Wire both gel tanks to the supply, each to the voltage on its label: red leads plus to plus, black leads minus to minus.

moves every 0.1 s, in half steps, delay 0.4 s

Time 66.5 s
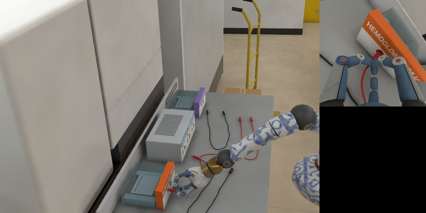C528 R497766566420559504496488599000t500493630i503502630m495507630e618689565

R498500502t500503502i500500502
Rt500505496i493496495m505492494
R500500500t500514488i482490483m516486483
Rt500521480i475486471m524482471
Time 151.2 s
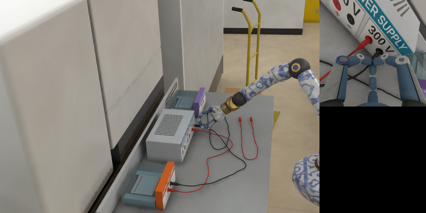C528 R534769693420559503495488599004t500489633i508505632m491506633e646684667

hold
hold
hold
hold
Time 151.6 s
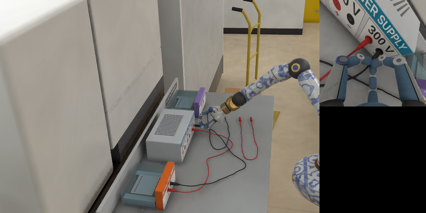C528 R534769693420559503495488599000t500490633i503502628m491506633e646684666

Rt500522481
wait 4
R490498501500502500500
R486496501
R482496503500502500500
R482498503
R482498505
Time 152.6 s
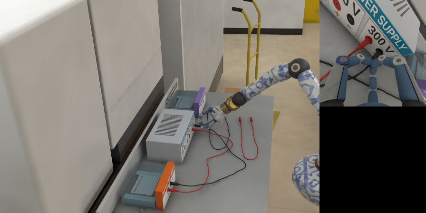C528 R534769693420559503495488599000t500490633i503502628m491506633e646684666

R478500507
R474500506
R471500508
hold
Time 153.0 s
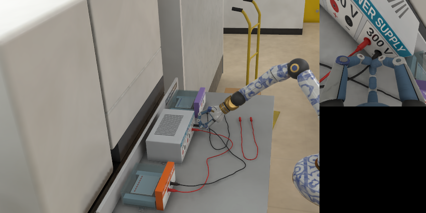C528 R533768693420560504496488599000t500490633i502502628m490505633e644684665

R472500506
hold
hold
R486502501t500521483i484491483m526487474
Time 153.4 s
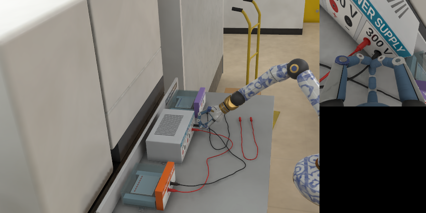C528 R533768694420560504496488599000t500489633i502501627m490504633e643684664

R498504496t500510492i495498495m515493487
R506498494498500498500t500497498i510506503m499502497
R517490491498498496500t500491500i515509505m492505500
R535476486501496488500
R553466483501494480500m492504501
